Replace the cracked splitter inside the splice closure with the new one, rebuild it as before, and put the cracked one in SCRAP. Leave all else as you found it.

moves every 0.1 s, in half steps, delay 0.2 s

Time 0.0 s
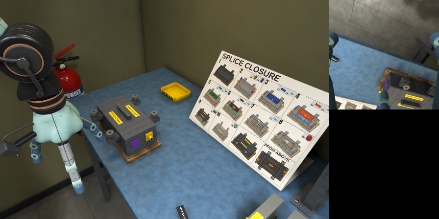C537 R445589325500600500455500589142t500418647i571541647m429541647e371491298

hold
B503502501
B511506504
B521512507
B531518510
B540523514
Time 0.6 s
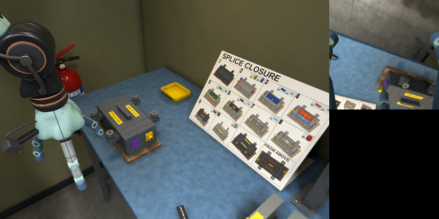C537 R446589329501600500454500589142t500418647i571541647m429541647e372491299

B548527516
B552530518
B554531519
B555531519
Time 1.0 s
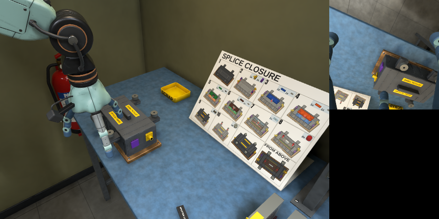C537 R456589351501600500450500587142t500418647i571541647m429541647e382491317

B553531518
B550529517
B545526515
B537521513
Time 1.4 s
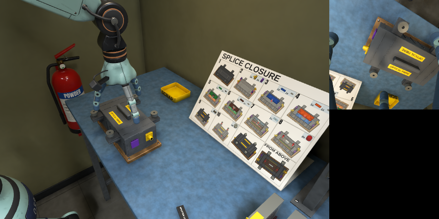C537 R468589380500600500445500584142t500418647i571541647m429541647e395491342

B527515510
B517510506
B508504502
hold
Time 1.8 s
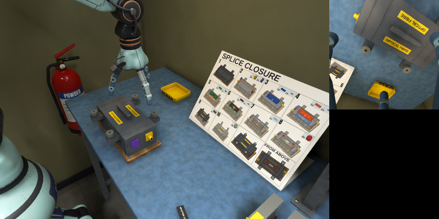C537 R474590400500600500442501582142t500418647i571541647m429541647e403491360

hold
hold
hold
hold
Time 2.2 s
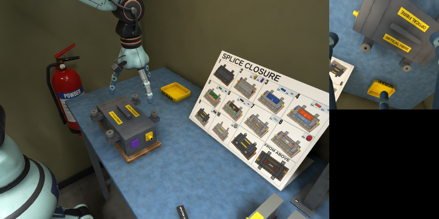C537 R474589400500600500442500582142t500418647i571541647m429541647e404491362

hold
hold
hold
hold
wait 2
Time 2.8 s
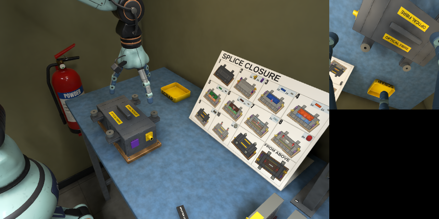C537 R474589400500600500442500582142t500418647i571541647m429541647e404491362

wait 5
R490504489500520500500t500511500i491495500m509495500
R480508475500546500500t500512500i490494500m510494500
R470510462500570500500t500510499i491495499m509495499
R460514451500592500500t500507499i491495499m509495499
R454518445500604500500t500506500i490494500m510494500
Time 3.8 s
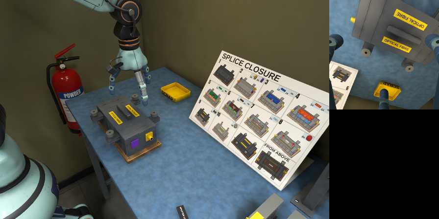C537 R472590398500600500456500590129t500427647i563536647m437536647e402490361

R454518442499606502500t500506500i489494500m511494500
R454516442499608502500t500506500i489494500m511494500
R456516446499604502500t500507500i490494500m510494500
R461514454500590500500t500508500i490494500m510494500
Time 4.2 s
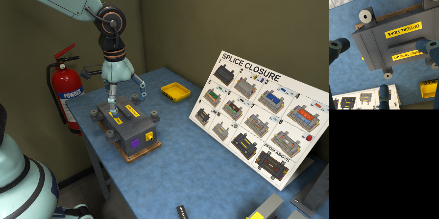C537 R462594386500600500530500595106t500436647i551530647m449530647e393488355

R468512461500574500500t500508500i490494500m510494500
R478508472499554502500t500509500i490494500m510494500
R486506481499536502500t500509500i490494500m510494500
R494504491499518502500t500511500i491495500m509495500
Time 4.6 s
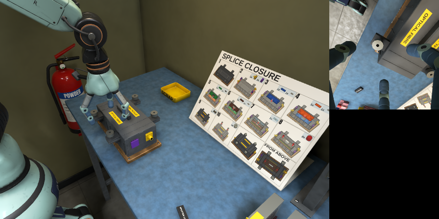C537 R454597377501600500580499560084t500444646i541523647m459523647e384487352

Rt500512500i496497500m505498500
R500500500500500500500t500512500i496498500m504498500
Rt500502500i498499500m502499500
Rt500510497i484491494m516491494
